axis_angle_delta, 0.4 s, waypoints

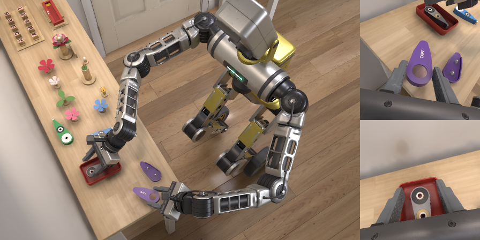R 696 -113 57, 72 -16 -67, -21 -98 1, 56. L 599 122 71, 35 -71 -62, -90 -44 0, 44. Base. Camera 756 411 1272, -31 -33 -89, -75 67 1

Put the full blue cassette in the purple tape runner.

right position: -4.1 -4.8 1.9; rotation: 0.30 -0.87 0.38 0.4; gripper: 5.6
left position: 0.0 0.0 0.0; gripper: 3.4
base: 0.0 0.0 0.0
